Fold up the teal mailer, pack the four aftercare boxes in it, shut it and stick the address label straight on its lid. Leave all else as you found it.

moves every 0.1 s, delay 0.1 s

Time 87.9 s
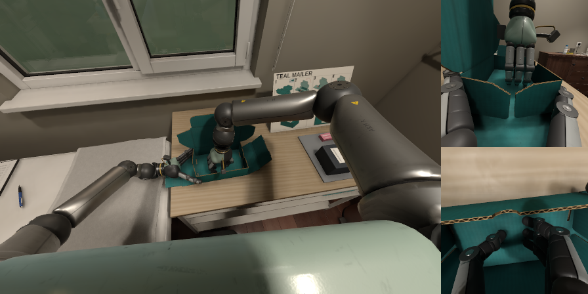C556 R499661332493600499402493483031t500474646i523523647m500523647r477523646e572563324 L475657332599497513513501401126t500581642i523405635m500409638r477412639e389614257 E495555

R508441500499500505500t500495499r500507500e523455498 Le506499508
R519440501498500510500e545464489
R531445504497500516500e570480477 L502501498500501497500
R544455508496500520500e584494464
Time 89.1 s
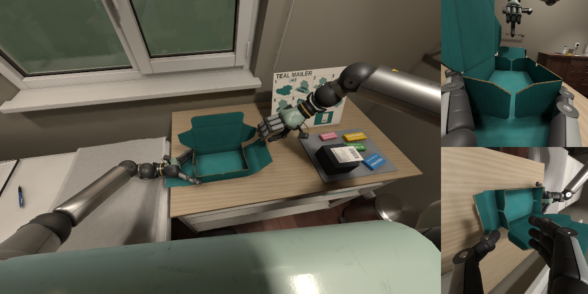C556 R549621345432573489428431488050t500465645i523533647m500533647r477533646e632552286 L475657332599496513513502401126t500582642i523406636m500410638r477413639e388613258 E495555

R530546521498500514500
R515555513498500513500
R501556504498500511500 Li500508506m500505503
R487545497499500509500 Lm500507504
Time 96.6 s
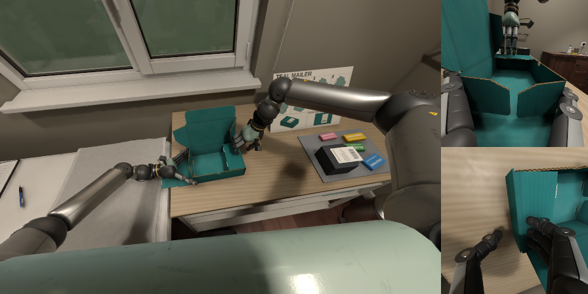C556 R526648348473596496405473483044t500469645i523529646m500530647r477530647e604561312 L470658333598498517518502402126t500587639i523405636m500410639r477414640e387613256 E495555

hold
hold
Rm500499500
R500502499t500499500i500501501m500501500r500502501 Lt500499501i500496497m500496498r500499499
R495504499499499500500t500497500i500504501m500504500r500505501 Lt500498502i500493495m500494496r500498498
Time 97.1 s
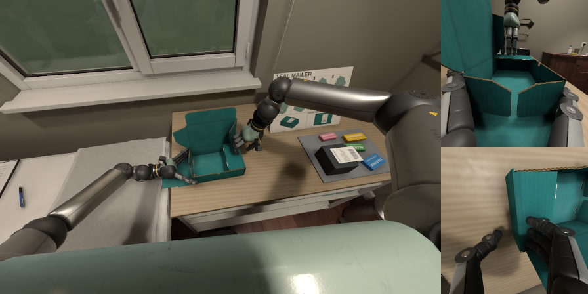C556 R526648348473596496405473483044t500469645i523528646m500530647r477529646e605561313 L470658333598497518518502402126t500586639i523408638m500413640r477415641e387613255 E495555

R489505498498497501500i500505501m500505500r500506501 Lt500496503i500491493m500492494r500497497
R486508497i500506501m500503500 L502503498500502496500t500494504i500493494
R486510498i500506501m500500499r500504500 Lt500492504i500499499m500499498r500502500
R490510498501500497500 L501502499t500491505i500503502m500503502r500505503
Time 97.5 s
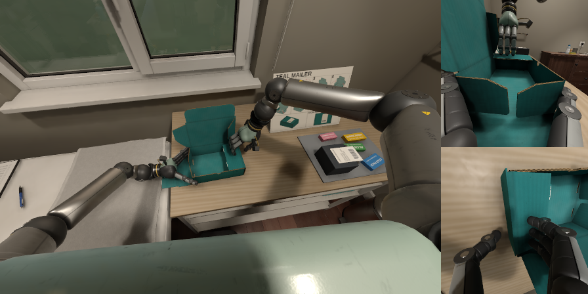C556 R522650348472596493406471482049t500467645i523531647m500534647r477533647e602563314 L470658333599498516516501401126t500586640i523400631m500405635r477411637e387613256 E495555

R494508499501500494500 Li500504503m500504503r500508505
R498505500501500495500i500499500 Lt500501500i500507506r500504504
R500503501r500500499 Lt500501499i500508506m500503503r500505504
Rm500499501r500499500 Lm500504503r500505504
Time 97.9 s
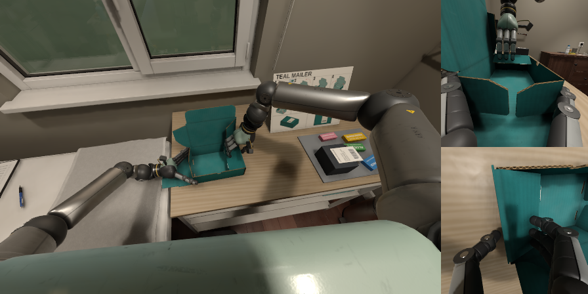C556 R519653347476597495405476481049t500466645i523535647m500533646r477535647e597564316 L471658333599497516516501401126t500585640i523403634m500407636r477412638e387613256 E495555

Ri500498500r500498500 Lt500501499i500506505m500506505r500508505
R501501500i500497499r500498500 Lt500498500m500507505r500510505
Lt500495502m500507505
Rr500498500
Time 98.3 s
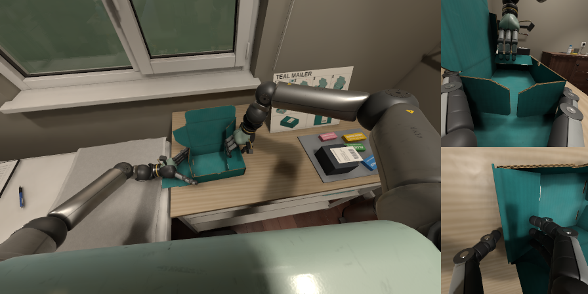C556 R519653347477597495405476481049t500466645i523534647m500533647r477534647e597564316 L470658333598498518518501402126t500588638i523406636m500409639r477414640e387613255 E495555

Rm500499500 Lt500498502m500498498r500499499
R501504500500500496500 Lt500495504m500495496r500497497
R500507500500500493500 Lt500491506r500496497
R499508501501500492500m500499500r500499500 Lt500489507m500497497r500497497
